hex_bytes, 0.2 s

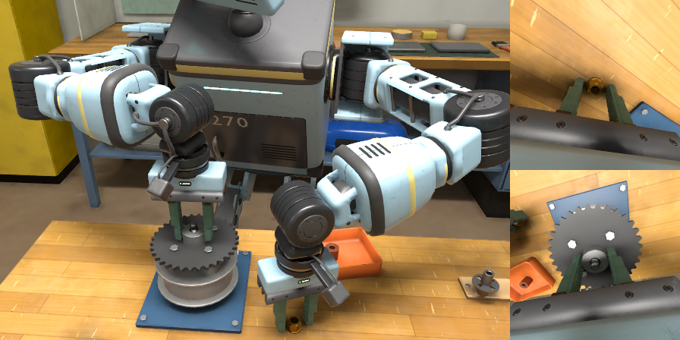R -102 436 564, 0 100 0, -100 0 7, 38. L 61 546 477, 0 100 1, -96 0 -29, 36. Base. Camera 1344, 0 49 87, 100 0 0

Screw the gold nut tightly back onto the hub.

800800800800800800BEC7FD7FC802800800800FEF800800800
